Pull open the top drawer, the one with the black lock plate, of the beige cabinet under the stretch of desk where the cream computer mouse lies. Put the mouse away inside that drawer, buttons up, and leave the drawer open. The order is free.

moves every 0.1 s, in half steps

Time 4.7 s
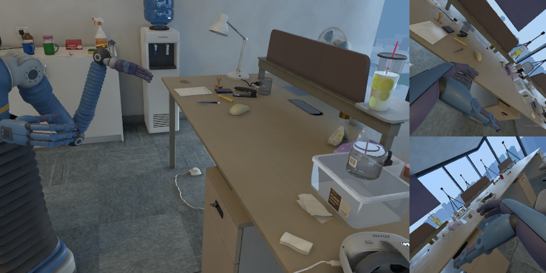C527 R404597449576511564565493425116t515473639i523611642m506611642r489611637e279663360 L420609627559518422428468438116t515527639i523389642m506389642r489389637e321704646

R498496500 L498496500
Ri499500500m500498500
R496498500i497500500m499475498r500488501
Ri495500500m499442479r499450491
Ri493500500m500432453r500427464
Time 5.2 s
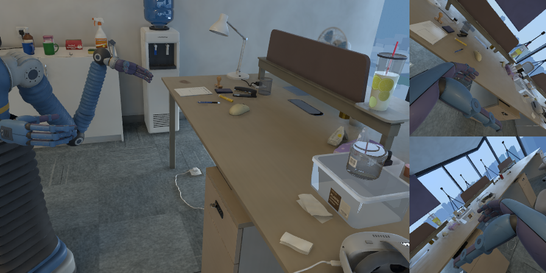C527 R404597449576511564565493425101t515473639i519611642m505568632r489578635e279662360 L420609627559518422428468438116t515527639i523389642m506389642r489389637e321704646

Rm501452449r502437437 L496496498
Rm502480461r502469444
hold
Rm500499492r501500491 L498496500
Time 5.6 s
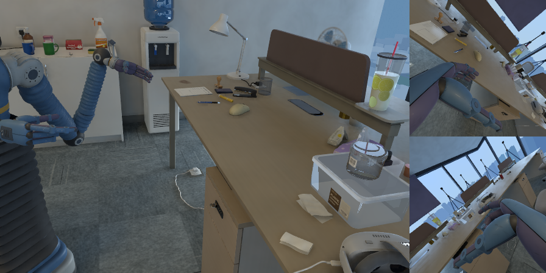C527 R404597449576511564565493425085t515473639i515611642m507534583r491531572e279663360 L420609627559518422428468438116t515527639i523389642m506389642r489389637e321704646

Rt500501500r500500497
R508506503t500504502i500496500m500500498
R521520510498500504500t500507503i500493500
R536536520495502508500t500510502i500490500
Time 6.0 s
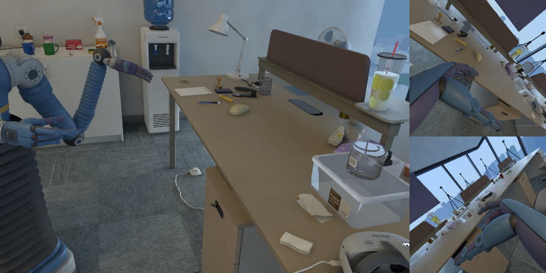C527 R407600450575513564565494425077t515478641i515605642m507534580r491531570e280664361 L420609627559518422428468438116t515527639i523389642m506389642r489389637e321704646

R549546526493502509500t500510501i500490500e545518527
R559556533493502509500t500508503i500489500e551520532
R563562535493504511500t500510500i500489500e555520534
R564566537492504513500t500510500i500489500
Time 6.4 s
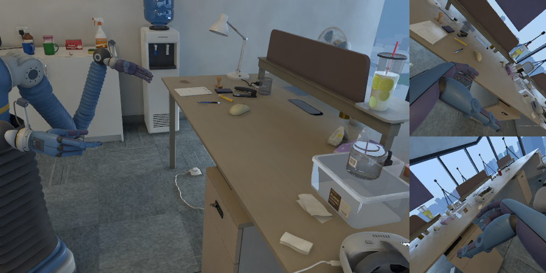C527 R420613457575522562564495423057t515491643i515591642m507534580r491531570e291668367 L420609627559518422428468438116t515527639i523389642m506389642r489389637e321704646

R567566536492502513500t500505498i500489500
R568566536493502513500t500503499i500489500e556518540
R568566536491504513500t500505501i500489500e556514540
R568566538491504513500t500507499i500489500e556512542
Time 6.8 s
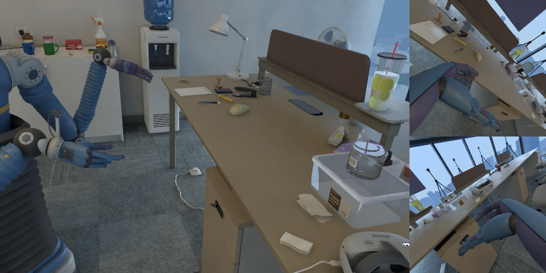C527 R435629465574533559563496423046t515495643i515578642m507534580r491531570e302672375 L420609627559518422428468438116t515527639i523389642m506389642r489389637e321704646

R566564537493504513500t500508499i500489500e555512544
R566566537493504513500t500506500i500489500e553512544
R568566536493504511500t500507501i500495500e553510546
R568566536493502511500t500510501i500496500
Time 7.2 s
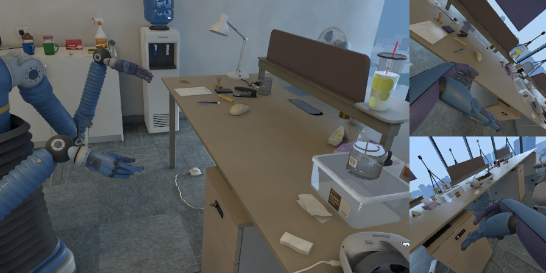C527 R450644472572542555562498421032t516504643i515567642m507535580r491531570e313674385 L420609627559518422428468438116t515527639i523389642m506389642r489389637e321704646

R568566538491502513500t499511501
R568564536491504513500t499512501e557502551
R568564538493504513500t499502500i500497499m500499500e557498551
R568566536492504513500t499502501i500496499m500499497r500501497e554498554
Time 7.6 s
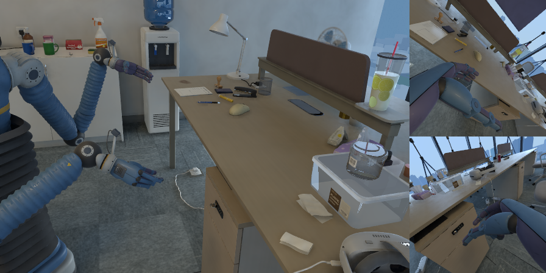C527 R464659480568552551560499420023t516511644i515564642m506536580r491531570e325674395 L420609627559518422428468438116t515527639i523389642m506389642r489389637e321704647

R568566538491502513500t499502500i500501500m500498501r501500500e554498558
R568564538491502511500t499505500i500502501e554496560
R568566538493504511500t499503500r500500502e554494562
R563560533493504511500t499504500
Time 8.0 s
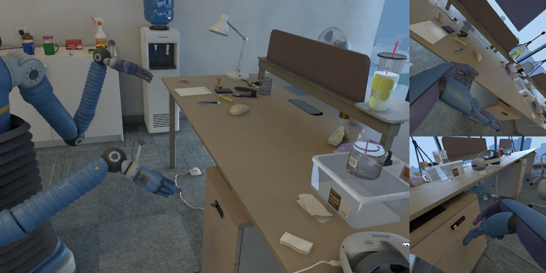C527 R479674488564561547559500419022t516513644i515565643m506536580r491531570e335673407 L420609627559518422428468438116t515527639i523389642m506389642r489389637e321704647

R555554530493504511500t499501500i500498499m500499500
R546542523495502508500t499504500i500496498m500499498r500500498
R534532520495502506500t499501500i500501500m500499500r501500500
R519518510i500501501r500500501e521490524
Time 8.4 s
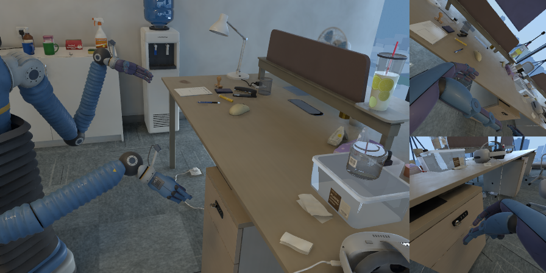C527 R488684492561566543558500419021t516514644i515564642m506536580r492531570e343672417 L420609627559518422428468438116t515527639i523389642m506389642r489389637e321704647

R508504505t499504500i500498500m500498499r500500499e513492511
R500496498500500500500m501499497r500501497
Rm501500496r500500496
Ri500503501m500499501r500500502
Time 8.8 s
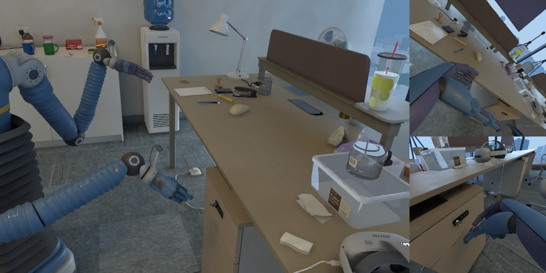C527 R489684493561567543558500418017t516517645i515561641m507536578r492532567e344671418 L420609627559518422428468438116t515527639i523389642m506389642r489389637e321704646

R498496500m500499501
hold
R496494500
Rm500498501
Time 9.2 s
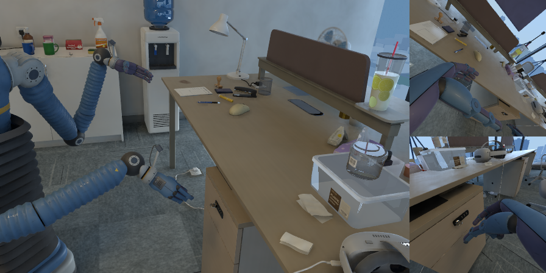C527 R488684493561567543558500418019t516517644i515565643m506536579r491532571e344671418 L420609627559518422428468438116t515527639i523389642m506389642r489389637e321704646

hold
hold
R515504506
R533512512
R550520520
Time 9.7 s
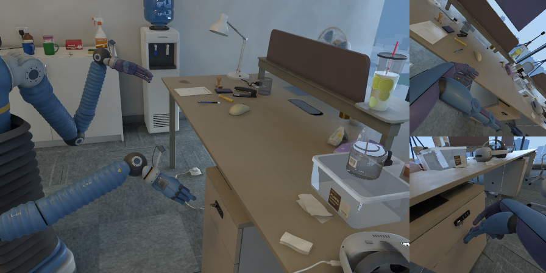C527 R492685494561567543558500419018t516517644i515565643m506536580r491532571e346671420 L420609627559518422428468438116t515527639i523389642m506389642r489389637e321704646

R556524522e539482551
R556524524500500500500e544466541
R548520517e543456529
R537514514e538452520
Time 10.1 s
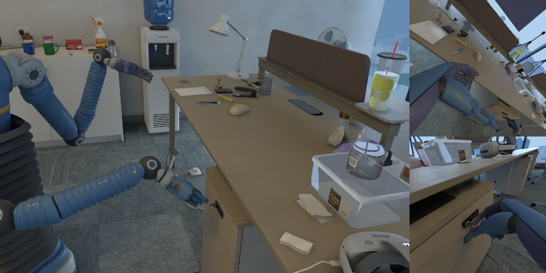C527 R503691498560567543558500419018t516517644i515565643m506536580r491532571e354665428 L420609627559518422428468438116t515527639i523389642m506389642r489389637e321704647

R527512509e533454514
R517516506e527460507
R508524501e520470500
R500526500e514476498
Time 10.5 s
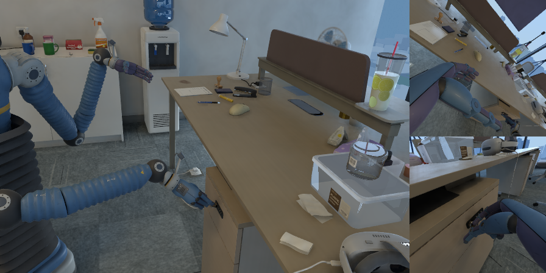C527 R508696500561567543558500419018t516517644i516565642m506536580r491532571e359657428 L420609627559518422428468438116t515527639i523389642m506389642r489389637e321704646

R494524497e508488501
R486524496
R481522494i498502501
R473520491i496501501
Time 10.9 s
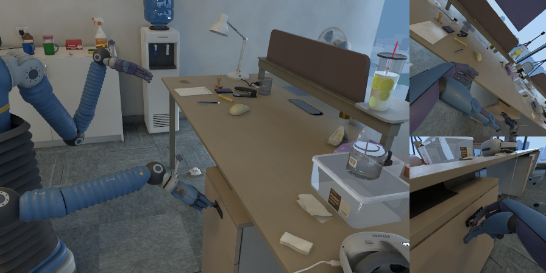C527 R507697500562566543558498419019t516517644i519565642m506536580r491532571e359655426 L420609627559518422428468438116t515527639i523389642m506389642r489389637e321704646

R467520488
R459518485i495499500
R454518481i494498500
R448516480e474516465
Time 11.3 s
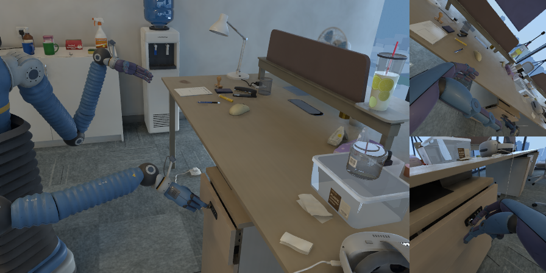C527 R500697497562566543558498419018t516517644i517565642m506536580r491532571e355658420 L420609627559518422428468438116t515527639i523389642m506389642r489389637e321704646

R442516481e472516461
R430516480i495502501e463520454
R416514475e454524447
R405514471i495502501e444524440
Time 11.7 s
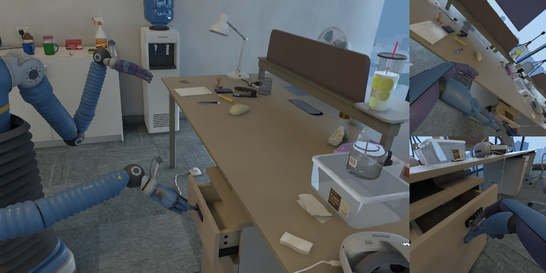C527 R486696493562566542558498419018t516517644i515563641m506536580r491532571e347661409 L420609627559518422428468438116t515527639i523389642m506389642r489389637e321704646

R395512468i496503501e439526435
R391512468e435524436
R391512466i497503502e432522438
R393512468i497504502e430518442
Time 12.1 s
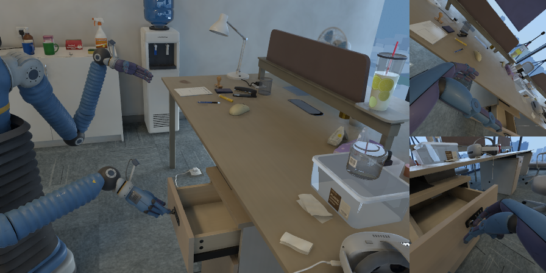C527 R466696487562566542558498418018t516517644i514563641m506536580r491532571e334664395 L420609627559518422428468438116t515527639i523389642m506389642r489389637e321704646

R393512468e428516444
R393512468e428514446
R397512468i497504501e429512450
R411512472i497504501e438512457
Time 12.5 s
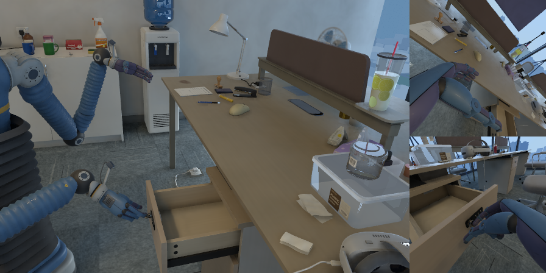C527 R445696480562566543558498418018t516517644i514564642m506536580r491532571e319666383 L420609627559518422428468438116t515527639i523389642m506389642r489389637e321704646

R426512478i497505501e447508466
R445512484e462506478
R461512488
R479512494i498506502
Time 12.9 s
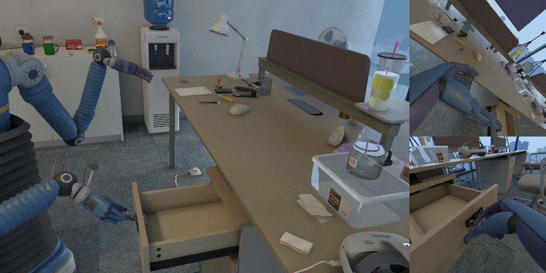C527 R433696477562566543558498419018t516517644i514564642m506536580r491532571e311667377 L420609627559518422428468438116t515527639i523389642m506389642r489389637e321704646

R488512497
hold
hold
Ri497506502
R494500497 L508498501502498500500
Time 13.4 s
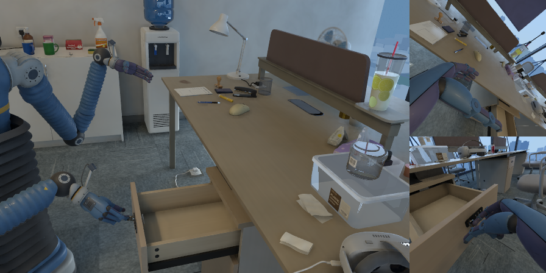C527 R432696476562566543558499419018t516517644i515565642m506536580r491532571e310667376 L420609627559518422428468438116t515527639i523389642m506389642r489389637e321704646

R490480497 L530500503504492502500
R485456488502502502500i497506502e501482488 L554502506507484507500
R483432476502504500500i499502500e496470477 L570502508511480509500
R479426457502508498500i502496499e487468470 L583504511511476511500
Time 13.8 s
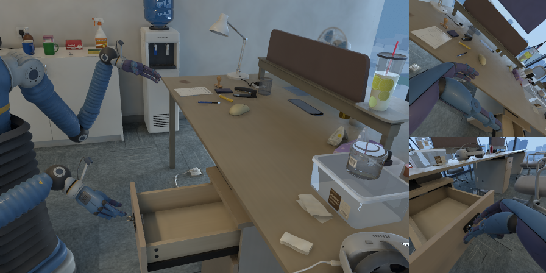C527 R430687473562566542557500418021t516517644i513570644m506536580r491532571e310664373 L433610629566526430437469429116t515527639i523389642m506389642r489388637e326700651

R479432437500512498500i502495498e474472465 L593508512513474511500
R485446420502516498500e464474462 L599508513515472512500
R494454409502516496500i501498499e462474464 L603508513515470512500
R505464404503516494500e462476466 L603508511515470514500
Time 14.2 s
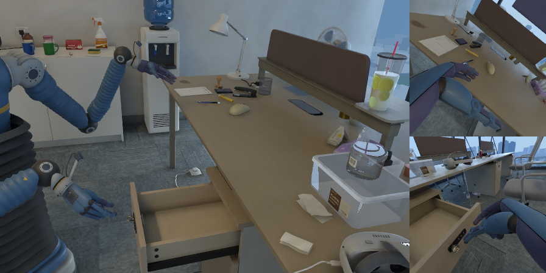C527 R428676456567564536547500412019t516517644i515566642m506535580r491532571e303657366 L455614633576538447455471415116t515527639i523389642m506389642r489388637e337690661

R513472403501516494500e467480470 L603510511515470514500
R519474401500516496500e471480475 L603508511515470514500
R521480404502516496500e474482479 L603510513515470512500
R523480402502518496500e478484483 L603514513515468512500
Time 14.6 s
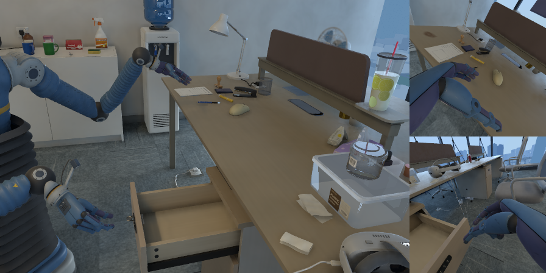C527 R433672435573562529537500407019t516517644i515566642m506535580r491532571e296653360 L477617637581550468476477406116t515527639i523389642m506389642r489388637e351676670

R523484402502518496500e479486486 L601520511515468514500
R524484408500516496500e483488488 L601526511515470514500
R521486420500514496500e489490489 L599532513515470514500
R515488433500512496500e493492491 L595542513515470514500
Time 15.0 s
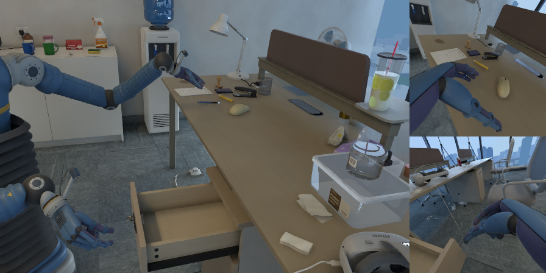C527 R438669417577560521526500404019t516517644i515566642m506535580r491532571e292650357 L499624641579560491500486401116t515527639i523389642m506389642r489388637e367659674

R512490447500510496500 L591548512515470514500
R508490467 L579550513515472512500
R502494486 L565552511513476509500
R498496496 L549548507509480509500
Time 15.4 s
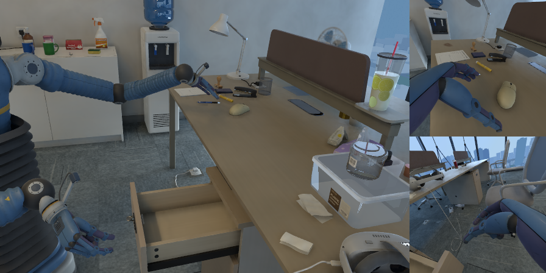C527 R440668411579559519523500403019t516517644i515566642m506535580r491532571e291649355 L515636645574567512520497402116t515527639i523389642m506389642r489388637e381649671

L536538504507484507500
L522522500506490503500
L508508499
L500498500500500500500
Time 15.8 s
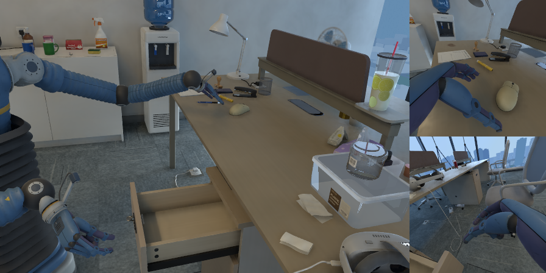C527 R440668411579559519523500403019t516517644i515566642m506535580r491532571e291649355 L519641645571568519526500403116t515527639i523389642m506389642r489388637e387649666

hold
hold
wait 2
L496494500
R498498502 L494492501
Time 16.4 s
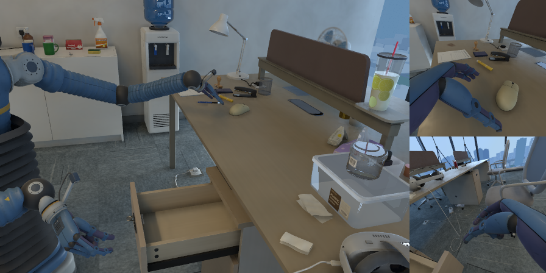C527 R440668411579559519523500403019t516517644i515566642m506535580r491532571e291649355 L519641645571568519526500403116t515527639i523389642m506389642r489388637e387649666

L494492501
hold
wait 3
R498496500 Lr500512501
Lr499551491
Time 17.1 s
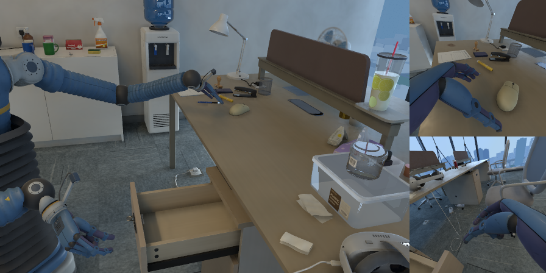C527 R439668411579559519523500403019t516517644i515566642m506535580r491532571e291649356 L519641646571568519526500403116t515527639i523389642m506389642r489396638e386649667

Li501500500r500573464
Lr502563437
Lr502530444
hold
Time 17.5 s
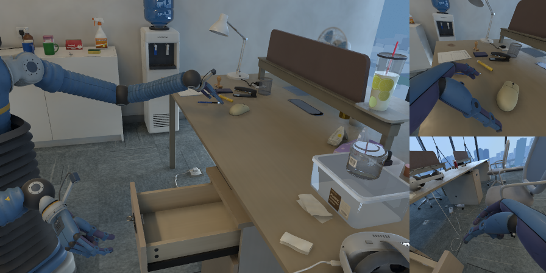C527 R439668411579559519523500403019t516517644i515566642m506535580r491532571e291649356 L519641646571568519526500403116t515527639i524389642m506389642r491469575e386649667

Lr501500491
Lr500500497
L506498501500496500500t500497501i500504500m500504500r500500499e513498489
L520502504500490502500t500493502i500507500m500507500e529500473
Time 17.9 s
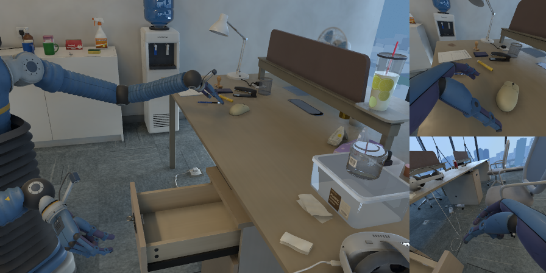C527 R439668411579559519523500403019t516517644i515566642m506535580r491532571e291649356 L520641646570568520528500404116t515526639i524391642m506391642r491469571e387649666

L536504506498482504500t500490502i500510500m500510500e547504453
L547508507497476506500t500489502i500510500m500511500e562506434
L557510508497472506500t500490503i500511500m500511500e571502419
L563510509497470506500t500491501i500505500m500505500e576496410
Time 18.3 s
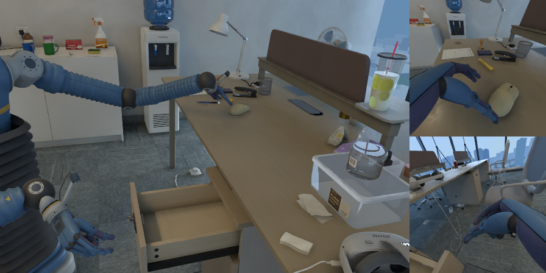C527 R440668411579559519523500403019t516517644i515566642m506535580r491532571e291649356 L531644648563572530544499410094t515513642i524405642m506405642r491469571e398649655

L563514509497468506500i500505500m500505500e579490404
L561520509497466506500t500494499i500501500m500501500r500500499e577484400
L553524508498468504500t500489501i499505500m500505499r500499497e569480405
L542528507498472502500t500501500i500501500m500501500r501500500e556478416
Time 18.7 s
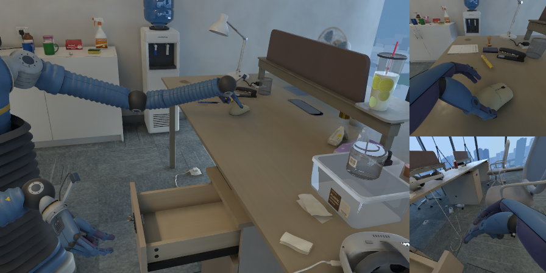C527 R440668411579559519523500403019t516517644i515566642m506535580r491532571e291649355 L542650651551575542563500423081t515505646i523408642m506408642r491468569e414645636

R498496500 L526532505500476500500t500495502i500505500m500505500r500500499
L514534504500480500500t500506498i500499500m500499501r500501502
L506530501500486500500t500503497i500499500r500500501
L504522500500490500500t500505496
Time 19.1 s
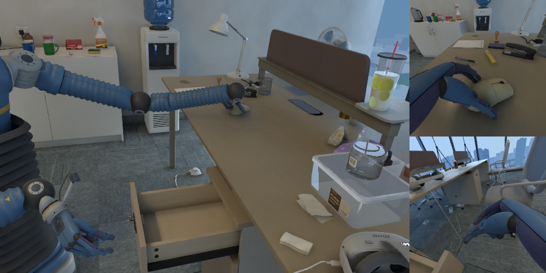C527 R440668411579559519523500403019t516517644i515566642m506535580r491532571e291649356 L546657652545576548573500432086t515509642i524409642m506408642r491469570e420643625

L500510500
L498502500500496500500
hold
hold
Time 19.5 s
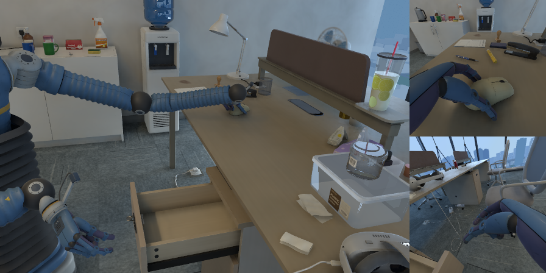C527 R440668411579559519523500403019t516517644i515566642m506535580r491532571e291649356 L546659652543576549575500433086t515509641i524408642m507408642r492469571e421643623

hold
Lt500496500i500504500m500504500
Lt500495501i500505500m500505500
Lt500495501i500505500
Lt500495501i500505500m499505500
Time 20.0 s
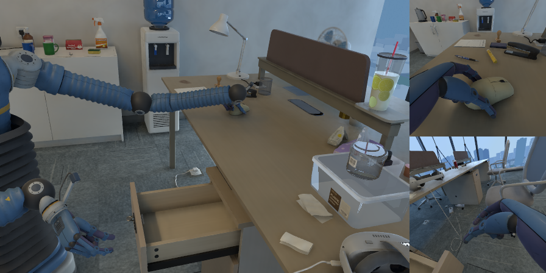C527 R440668411579559519523500403019t516517644i515566642m506535580r491532571e291649356 L546659652543576549575500433078t515505642i524413642m507411642r492469571e421643623

Lt500496501i500505500m499505500
Lt500495501i500505500m499505500
Lt499500500i500505500m499505500
Lt500492502r500500499
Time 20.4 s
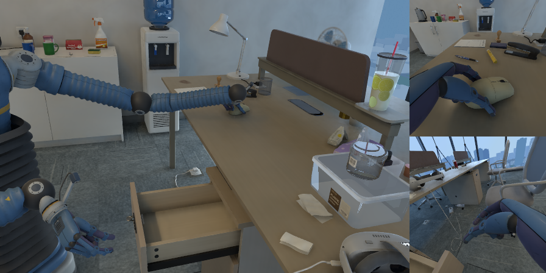C527 R440668411579559519523500403019t516517644i515566642m506535580r491532571e291649356 L546659652543576549575500433071t515502643i524417642m507414642r492469571e421643623

Lt501476504i499511499m499511498r500500497
L498496500500502498500t502460504i498517497m499518496r500500496
L496490498500504498500t501460502i498520496m499520495r500500496
L494478495500506500500t501462500i498523495m499523494r500500496
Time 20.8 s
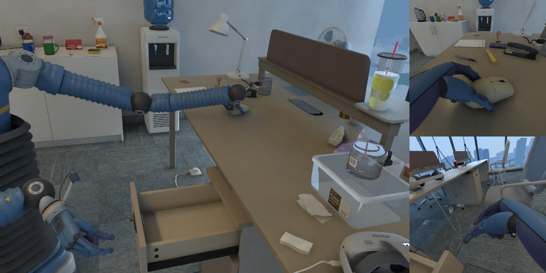C527 R440668411579559519523500403019t516517644i515566642m506535580r491532571e291649356 L546658652544575549574500433062t515493646i523418642m506414642r492468567e421643623

L491464489500512500500r500499496
L488450483500518500500t502465500m500524494r500499496
L483450468500526498500r500499497
L479456449498532498500r500499497
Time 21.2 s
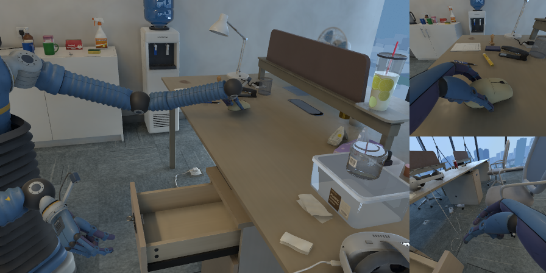C527 R440668411579559519523500403019t516517644i515566642m506535580r491532571e291649356 L544650648550575543565500424062t514493645i524418642m506414643r492467562e417644629

L473472431500536500500e472524533
L469484420500536500500r500499497e470526531
L467492414500538500500e471528527
L468496410500538500500t503466500r499498498e474528521
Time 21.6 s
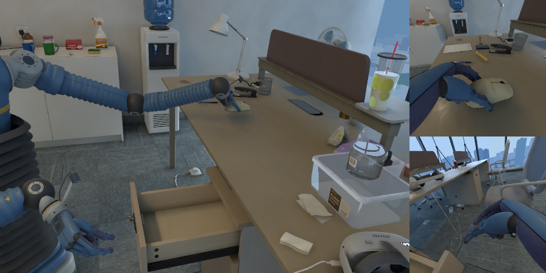C527 R440668411579559519523500403019t516517644i515566642m506535580r491532571e291649356 L539647631560575528543500410062t514493645i524418642m506414643r492466559e411650637

L469494412500538500500e476524517
L469496412500540502500e476522515
L469494414498540502500e478518514
L469496412498538500500e483518510
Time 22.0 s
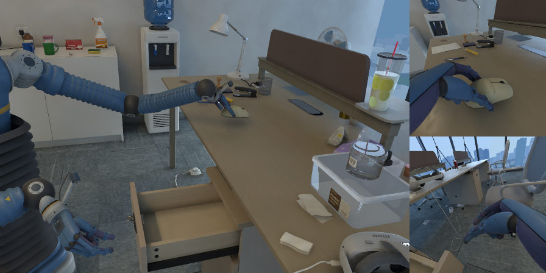C527 R440668411579559519523500403019t516517644i515566642m506535580r491532571e291649356 L534647612565576511516500401062t515493645i524418642m506414643r491465558e405654641

L468494410500538500500e485516506
L468496406500540500500e488516503
L469492402498538500500e492514499
L467496400498536500500e495516493
